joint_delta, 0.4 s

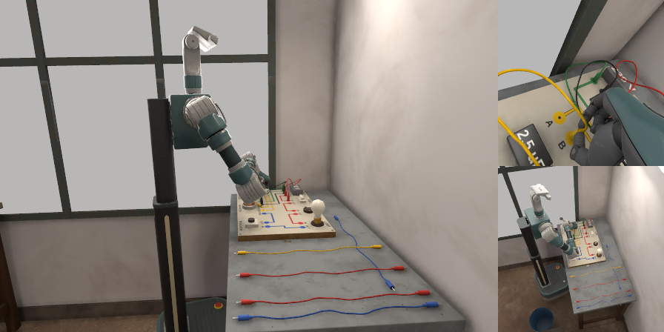R joints 28 15 -74 109 2 -77 64, 385 146 854, -3 13 -99, 95 30 1, 0, tips 18 35 108, 19 55 109, 7 44 70, -10 40 62, -21 39 56. Torso joints 788. Base. Camera -75 -1246 1323, 27 94 -22, 96 -28 -2

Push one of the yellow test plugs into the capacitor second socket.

R494501497495489503505501t503526481i505476481m500500495r500501495l500501497 B500500500
